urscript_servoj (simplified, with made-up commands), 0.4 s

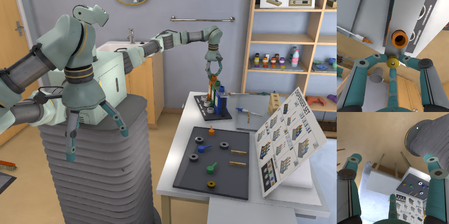R joints 168 73 -126 113 -130 165 57, 278 -417 1176, 0 0 -100, 0 100 0, 142, tips 0 -82 147, 71 41 147, -71 41 147. L joints 108 77 -104 61 -128 117 -169, 406 676 957, 0 0 -100, -38 -92 0, 32, tips 0 24 147, 21 -12 147, -21 -12 147. Torso joints 316. Base. Camera 634 -894 1537, -27 84 -47, 95 30 -2
right: servoj([2.9397, 1.2708, -2.2036, 1.9701, -2.2615, 2.8803, 0.9928])
right: rq_move(0)
right: set_thumb([0.000, -0.082, 0.147])
right: set_index([0.071, 0.041, 0.147])
right: set_middle([-0.071, 0.041, 0.147])
left: servoj([1.8895, 1.3468, -1.8123, 1.0589, -2.2274, 2.0432, -2.9461])
left: rq_move(198)
left: set_thumb([0.000, 0.024, 0.147])
left: set_index([0.021, -0.012, 0.147])
left: set_middle([-0.021, -0.012, 0.147])
set_torso([0.316])
set_base([0.000, 0.000, 0.0000])

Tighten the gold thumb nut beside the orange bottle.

left: servoj([1.8923, 1.3421, -1.7976, 1.0515, -2.2484, 2.0690, -2.7871])
left: rq_move(197)
left: set_thumb([0.000, 0.025, 0.147])
left: set_index([0.021, -0.011, 0.147])
set_base([0.000, 0.000, -0.0001])
